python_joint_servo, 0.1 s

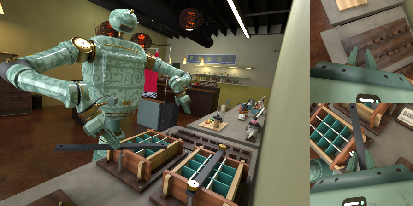R joints 41 61 -52 96 -106 61 -56, 488 -284 994, 31 52 -79, 86 -52 0, 23. L joints 65 55 -85 127 98 -139 8, 378 317 1019, 22 48 -85, 91 -42 0, 24. Torso joints 444. Base. Camera 929 -568 1245, -68 71 -18, 70 70 10
right.servo_j([0.723, 1.069, -0.901, 1.679, -1.858, 1.072, -0.984])
right.gripper.move(0.023)
left.servo_j([1.129, 0.962, -1.475, 2.214, 1.704, -2.431, 0.137])
left.gripper.move(0.024)
torso.move(0.444)
base.move(0.000, 0.000, 0.000)

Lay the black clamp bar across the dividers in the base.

right.servo_j([0.787, 1.001, -0.954, 1.711, -1.881, 1.159, -1.067])
right.gripper.move(0.000)
left.servo_j([1.128, 0.962, -1.475, 2.214, 1.703, -2.430, 0.136])
